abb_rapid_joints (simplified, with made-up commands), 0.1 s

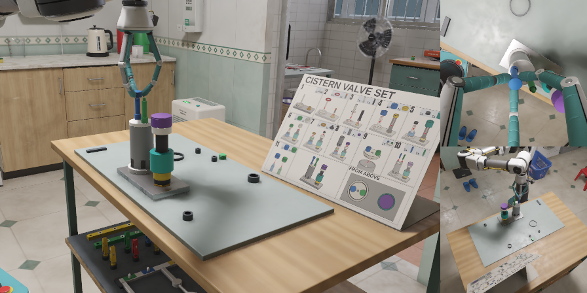R joints 68 98 -54 122 -81 99 -48, 315 -413 1030, -1 0 -100, -28 -96 1, 15, tips 0 -11 198, 13 8 199, -14 9 199. Torso joints 350. Base. Camera -410 -1215 1240, 76 57 -31, 61 -80 3
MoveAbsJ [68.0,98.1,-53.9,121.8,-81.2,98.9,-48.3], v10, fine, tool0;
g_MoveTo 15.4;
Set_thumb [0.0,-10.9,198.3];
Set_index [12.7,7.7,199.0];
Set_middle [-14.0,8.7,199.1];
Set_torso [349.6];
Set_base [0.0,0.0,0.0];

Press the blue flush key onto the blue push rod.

MoveAbsJ [67.5,98.5,-54.6,122.0,-81.6,97.8,-48.5], v30, fine, tool0;
g_MoveTo 0.3;
Set_thumb [0.0,-2.0,195.4];
Set_index [-4.1,1.2,193.0];
Set_middle [3.9,1.3,192.9];
Set_base [0.0,0.1,0.0];
